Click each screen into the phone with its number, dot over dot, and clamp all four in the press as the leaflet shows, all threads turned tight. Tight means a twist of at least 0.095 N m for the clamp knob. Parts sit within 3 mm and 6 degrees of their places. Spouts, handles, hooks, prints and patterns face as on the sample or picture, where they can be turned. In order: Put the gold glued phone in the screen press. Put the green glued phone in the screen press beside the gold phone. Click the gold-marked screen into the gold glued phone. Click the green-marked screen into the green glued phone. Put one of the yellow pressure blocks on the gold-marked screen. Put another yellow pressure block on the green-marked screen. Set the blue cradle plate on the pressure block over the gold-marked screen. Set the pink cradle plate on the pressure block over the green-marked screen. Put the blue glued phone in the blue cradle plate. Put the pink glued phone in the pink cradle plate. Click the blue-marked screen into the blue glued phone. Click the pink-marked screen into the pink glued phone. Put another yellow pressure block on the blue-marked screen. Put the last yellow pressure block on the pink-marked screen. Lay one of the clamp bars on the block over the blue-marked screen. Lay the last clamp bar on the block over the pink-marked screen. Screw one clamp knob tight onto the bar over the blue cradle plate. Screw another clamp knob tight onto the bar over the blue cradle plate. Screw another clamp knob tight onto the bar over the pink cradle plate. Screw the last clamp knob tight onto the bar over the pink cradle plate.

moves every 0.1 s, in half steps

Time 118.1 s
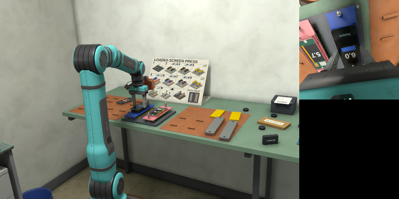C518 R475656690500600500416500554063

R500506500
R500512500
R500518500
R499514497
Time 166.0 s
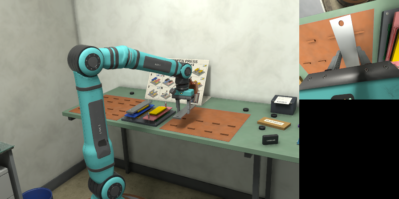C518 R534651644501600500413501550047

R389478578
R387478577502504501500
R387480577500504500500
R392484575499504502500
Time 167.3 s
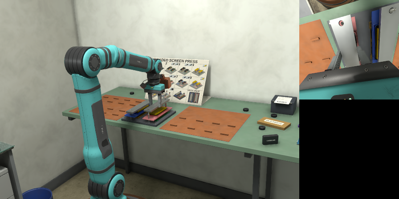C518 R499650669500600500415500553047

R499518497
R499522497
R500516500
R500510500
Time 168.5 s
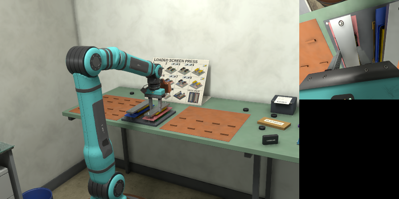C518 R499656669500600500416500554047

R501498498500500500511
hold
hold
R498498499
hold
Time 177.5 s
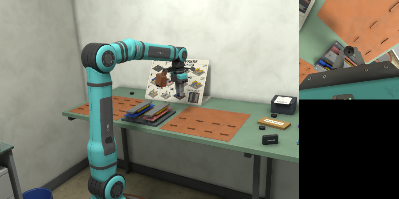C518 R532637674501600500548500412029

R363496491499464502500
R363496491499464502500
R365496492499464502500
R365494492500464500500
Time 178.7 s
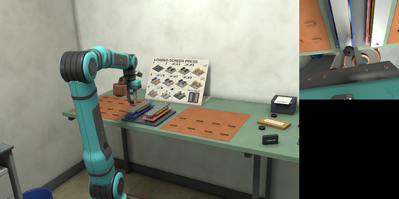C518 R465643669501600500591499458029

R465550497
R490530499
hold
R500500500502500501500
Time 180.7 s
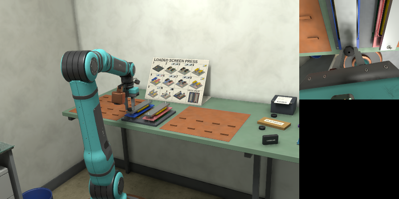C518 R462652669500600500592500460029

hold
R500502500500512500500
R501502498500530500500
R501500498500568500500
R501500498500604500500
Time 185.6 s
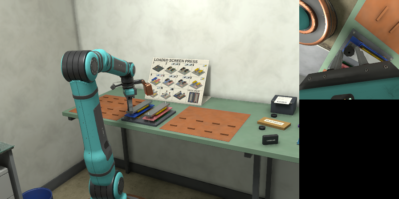C518 R462653669500600500466500594039

R501498498500364500500
R501498498500364500500
R499498497502364501500
R499498497501364503500
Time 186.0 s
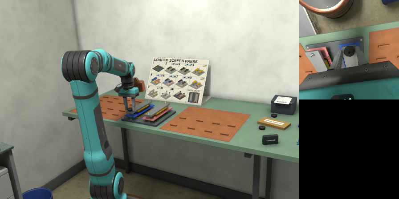C518 R462653669501600500407501538039

R501498498499362502500
R500498500500362500500
R500498500500364500500
R499498497500364500500
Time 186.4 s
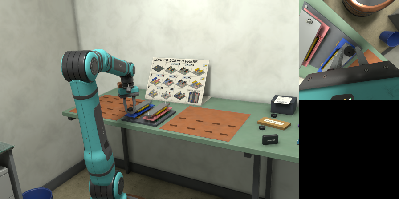C518 R462653670500600500410500456039

R501498498500364500500
R501498498499362502500
R500498500499364502500
R498498499499364502500
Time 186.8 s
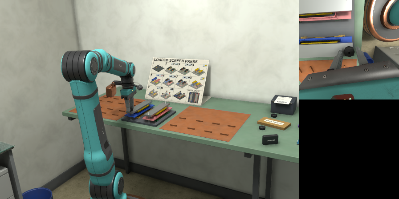C518 R462653669500600500472500404039

R499498497500364500500
R499498497500362500500
R501498498500362500500
R500498500500364500500
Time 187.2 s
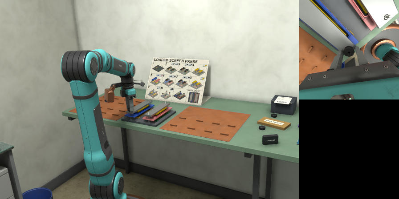C518 R462653669500600500553500415039

R501498498500372500500
R501498498500410500500
hold
hold
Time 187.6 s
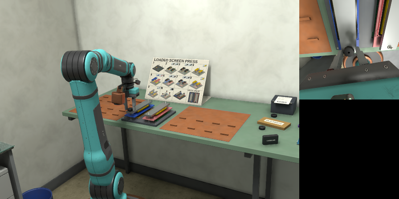C518 R463653669499600500592501460039

R498498499500498500486
hold
hold
hold
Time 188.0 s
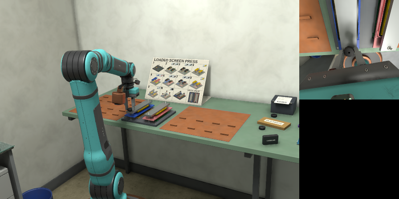C518 R462653670500600500592500461031

R501498498500508500500
R501498498500546500493
R501498498500592500500
R501498498500624500500
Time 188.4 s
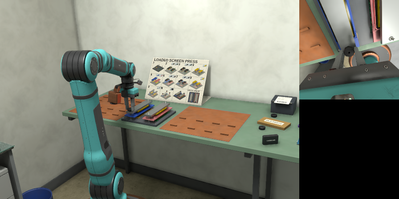C518 R462653670500600500574500432031

R501498498500634500500
R499498497500636500500
R499498497500636500500
R499498497500636500500
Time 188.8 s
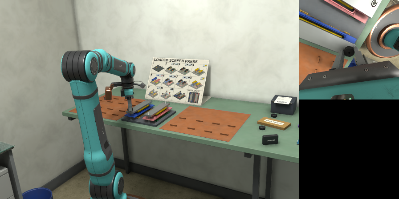C518 R462653669500600500500500400031

R501498498500636500500
R501498498500636500500
R501498498500636500500
R501498498500636500500
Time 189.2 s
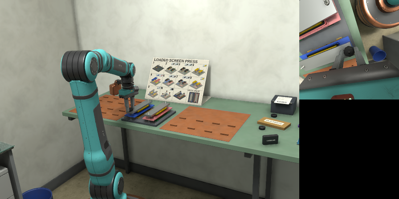C518 R462653669500600500426500433031

R501498498500636500500
R501498498500636500500
R501498498500636500500
R501498498500636500500
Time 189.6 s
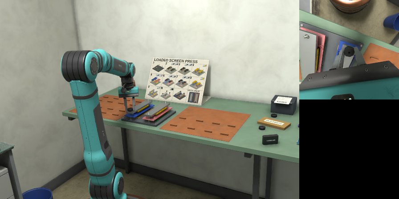C518 R462653669500600500400500509031

R501498498500638500500
R501498498500638500500
R501498498500636500500
R501498498500636500500
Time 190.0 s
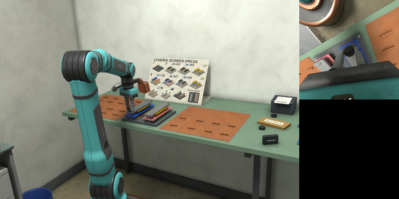C518 R462653669500600500440500580031

R501498498500636500500
R501498498500636500500
R501498498500636500500
R501498498500636500500
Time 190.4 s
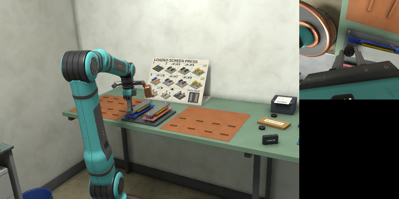C518 R462653669500600500519500598031

R501498498500636500500
R501498498500636500500
R501498498500636500500
R501498498500636500500
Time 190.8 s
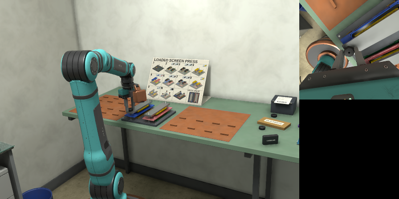C518 R462653670500600500586500552031

R501498498500632500500
R501498498500606500500
R501498498500572500500
R501498498500536500500
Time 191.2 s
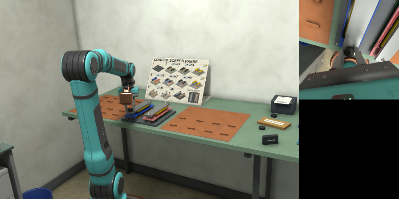C518 R462653670500600500600500494031

R501498498500516500500
hold
hold
hold
R501498498500486500510
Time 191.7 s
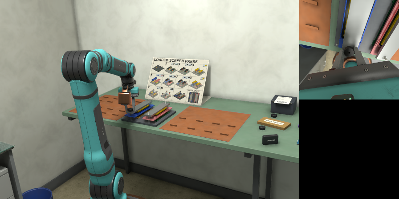C518 R462653670500600500600500490031

R501498498500468500508
R501498498500430500500
R499498497501396498500
R499498497501372498500
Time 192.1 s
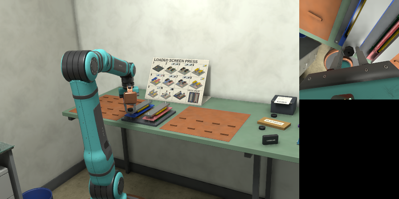C518 R463653669500600500597500525039

R499498497500366500500
R500498500500364500500
R500498500500364500500
R499498497500362500500
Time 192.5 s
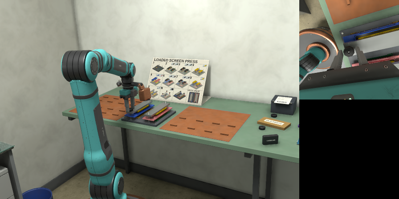C518 R462653670500600500547500588039

R499498497500362500500
R499498497502364501500
R501498498502364501500
R501498498502364501500
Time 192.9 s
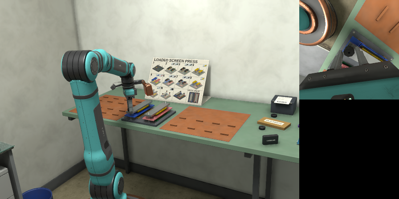C518 R462653669500600500466500594039

R501498498500362500500
R498498499500364500500
R499498497502364501500
R499498497502364501500
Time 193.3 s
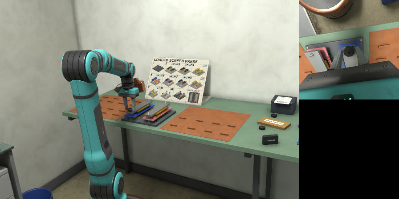C518 R462653670500600499407500538039

R501496498502362501500
R501498498500362500500
R500498500500364500500
R501498498500364500500
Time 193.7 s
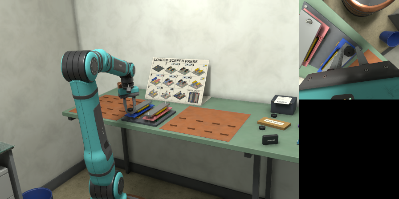C518 R462653669500600500410500456039

R501498498500364500500
R501498498500364500500
R499498497499364502500
R498498499499364502500
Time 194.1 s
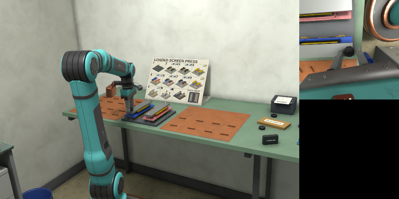C518 R462653669500600500472501404039

R498498499500362500500
R500498500500362500500
R501498498500362500500
R501498498498364499500
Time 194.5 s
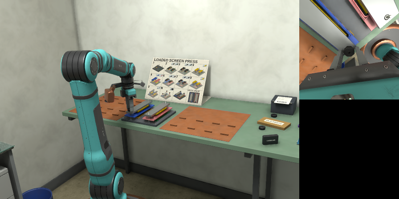C518 R462653670500600501553501415039

R501498498498372499500
R499498497500410500500
R499498497500454500500
hold
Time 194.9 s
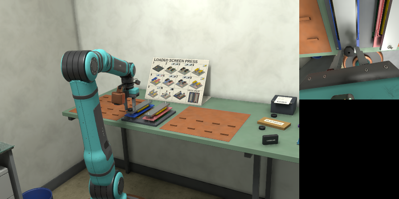C518 R462653669500600500592501460039

R500498500501498498486
R500498500
R501498498500502500500
hold
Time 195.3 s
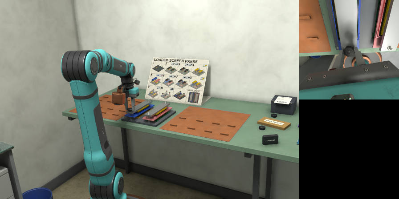C518 R462653669500600500592500461031

R501498498500508500500
R501498498500546500494
R501498498500590500500
R501498498500624500500
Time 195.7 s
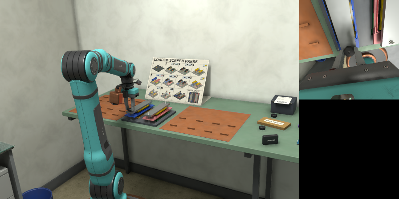C518 R462653669500600500580500440030

R501498498500634500500
R501498498500636500500
R501498498500636500500
R501498498500638500500
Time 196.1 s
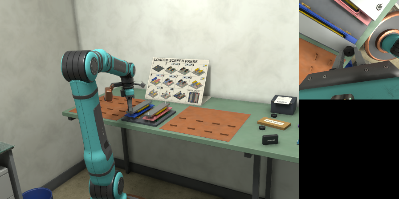C518 R462653669500600500511500401030

R501498498500638500500
R501498498501638498500
R501498498501636498500
R501498498500636500500
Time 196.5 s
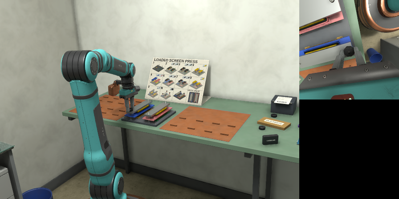C518 R462653669500600500433500426030

R501498498500636500500
R501498498500636500500
R501498498500636500500
R501498498500636500500
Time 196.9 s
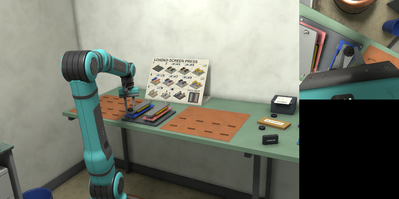C518 R462653669500600500400500499030

R501498498500636500500
R501498498500636500500
R501498498500636500500
R501498498500636500500
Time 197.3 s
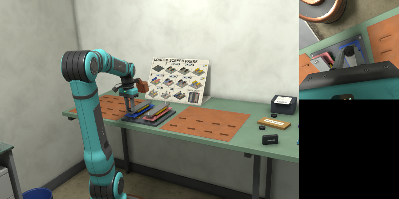C518 R462653669500600500432500574030

R501498498500636500500
R501498498500636500500
R501498498500636500500
R501498498500638500500
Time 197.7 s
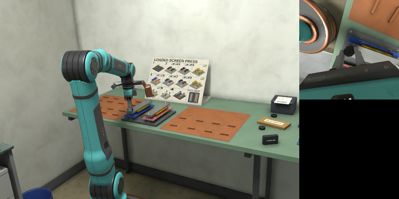C518 R462653669500600500509500600030

R501498498500638500500
R501498498500636500500
R501498498500636500500
R501498498500636500500
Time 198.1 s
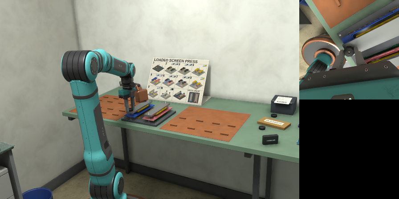C518 R462653669500600500580500560030

R501498498500632500500
R501498498500604500500
R501498498500572500500
R501498498500536500500
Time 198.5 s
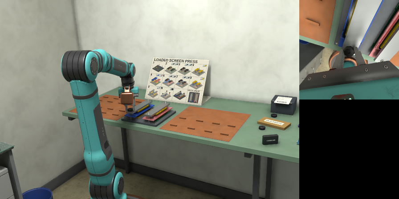C518 R462653669500600500600500497030

R501498498500516500500
hold
hold
hold
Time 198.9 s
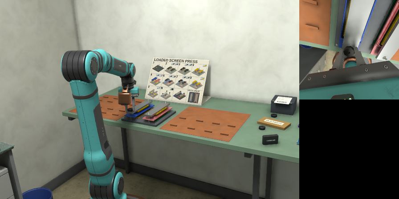C518 R462653669500600500600500490030

R501498498501486498510
R501498498501468498509
R501498498500430500500
R498498499500396500500
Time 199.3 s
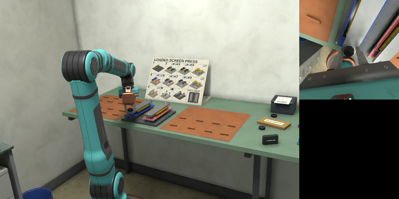C518 R463653669500600500599500516039

R498498499500372500500
R499498497500366500500
R501498498500364500500
R501498498500364500500
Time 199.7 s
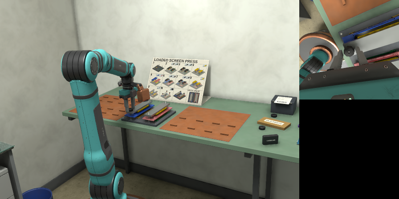C518 R462653669500600500556500583039

R501498498500362500500
R499498497500362500500
R499498497502364501500
R498498499502364501500
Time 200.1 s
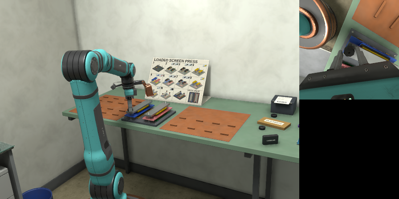C518 R462653669500600500476500597039

R501498498502364501500
R501498498500364500500
R501498498500364500500
R499498497502362501500
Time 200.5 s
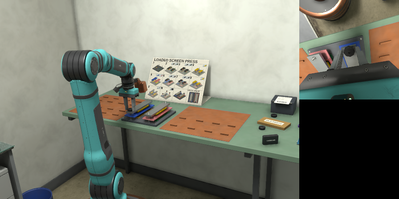C518 R462653669500600499412500547039

R498498499502362501500
R499498497502364501500
R501498498500364500500
R501498498500364500500
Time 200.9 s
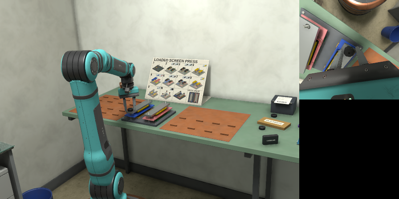C518 R462653669500600500406500466039

R501498498500364500500
R500498500500364500500
R501498498499362502500
R498498499499362502500
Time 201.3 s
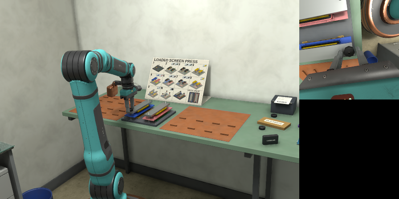C518 R462653669500600500462500407039

R499498497500364500500
R499498497500364500500
R501498498500364500500
R500498500498362499500
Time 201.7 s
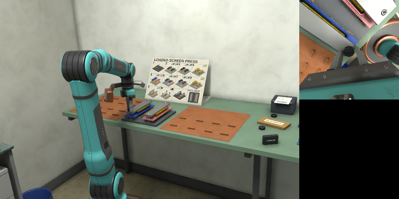C518 R462653669500600500543500410039

R500498500500364500500
R499498497500370500500
R501498498500410500500
hold
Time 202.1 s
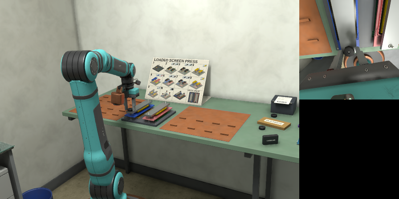C518 R462653669500600500591500459039

hold
R499498497500498500486
hold
hold
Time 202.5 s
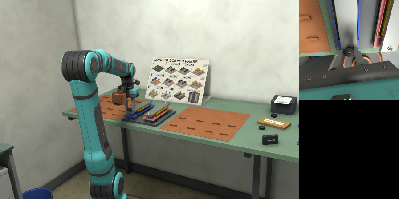C518 R462653670500600500592500461031

hold
R499498497500508500494
R499498497500548500500
R499498497500592500500
R499498497500624500500
